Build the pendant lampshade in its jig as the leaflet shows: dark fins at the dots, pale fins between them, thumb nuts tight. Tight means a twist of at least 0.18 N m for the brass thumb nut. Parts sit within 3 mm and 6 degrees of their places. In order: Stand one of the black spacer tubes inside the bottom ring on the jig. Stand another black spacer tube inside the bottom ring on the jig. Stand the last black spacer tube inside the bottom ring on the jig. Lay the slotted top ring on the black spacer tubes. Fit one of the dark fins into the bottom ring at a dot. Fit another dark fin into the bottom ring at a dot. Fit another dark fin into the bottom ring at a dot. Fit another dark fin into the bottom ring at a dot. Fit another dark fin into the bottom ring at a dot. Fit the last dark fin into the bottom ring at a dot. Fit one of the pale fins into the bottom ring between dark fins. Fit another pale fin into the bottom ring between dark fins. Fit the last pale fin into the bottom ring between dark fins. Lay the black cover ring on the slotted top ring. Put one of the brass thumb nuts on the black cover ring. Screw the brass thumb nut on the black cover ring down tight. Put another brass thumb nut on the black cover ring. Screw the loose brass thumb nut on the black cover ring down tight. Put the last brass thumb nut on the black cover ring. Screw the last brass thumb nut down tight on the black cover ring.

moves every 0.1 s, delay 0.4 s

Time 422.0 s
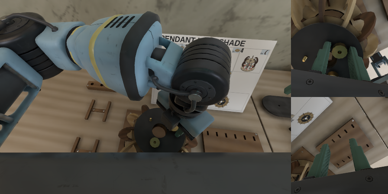C556 R605571301500600500583500445036e646533238 L520584282500600500577500436032e446535304 E500557

L500500500500442500500
L500500500500441500500
L500500500500441501500e499492500
L500500500500441501500
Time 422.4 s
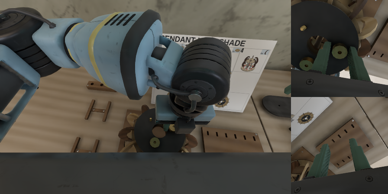C556 R605571301500600500583500445036e646533238 L520584282500600500598500520032e446534304 E500557

L500499500500442500500
L500500500500442500500
L500500500500441501500
L500500500500442501500
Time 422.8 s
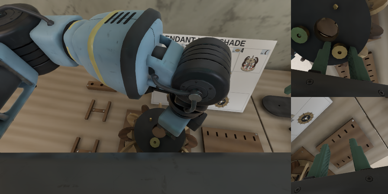C556 R605570301500600500583500445036e646533238 L520583282500600500545500589032e446531304 E500557

L500500500500442501500
L500500500500442501500
L500500500501442500500
L500500500501441500500e499491499
